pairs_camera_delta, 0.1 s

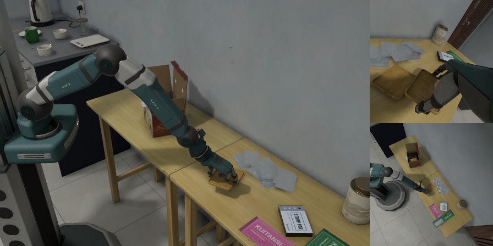R 141 207 1298, 12 70 71, 89 24 -39, 59, tips 15 -3 124, 15 97 125, 6 45 63. Base. Camera 923, -1 -85 -53

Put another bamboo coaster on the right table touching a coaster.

position x=+0 y=+4 z=+2 rotation rx=+0.0 ry=+0.0 rz=-0.1 grip=-15 thumb thumb_x=+0 thumb_y=+15 thumb_z=+1 index index_x=+0 index_y=-15 index_z=+1 middle middle_x=+0 middle_y=+0 middle_z=+0 | base forward=+0 left=+0 turn_left=+0.0
